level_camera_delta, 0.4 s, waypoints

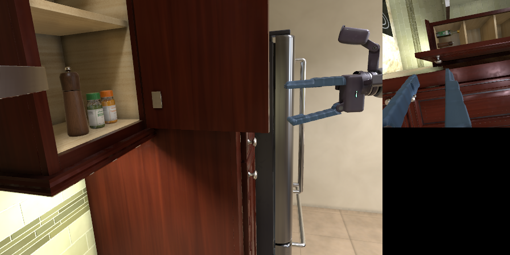R 265 76 735, -99 0 11, 0 -100 0, 81. Camera 1684, -2 22 98, 100 7 0

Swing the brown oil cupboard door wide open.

done
